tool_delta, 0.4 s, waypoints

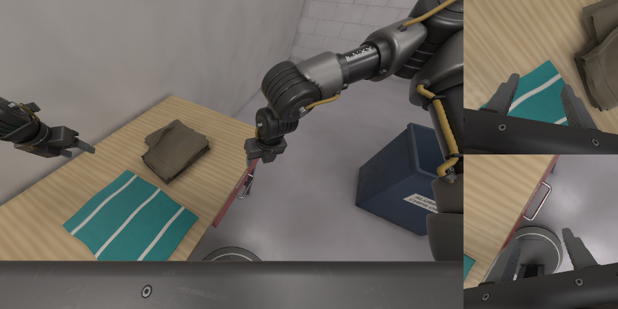R 92 435 311, -4 99 17, 97 0 24, 60. L -507 398 323, -8 94 33, 97 0 23, 61. Base. Head 0 52. Camera 1417, 0 79 62, 100 0 0

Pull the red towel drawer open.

R488507526508508514495 L500499500500500500500 B500500500
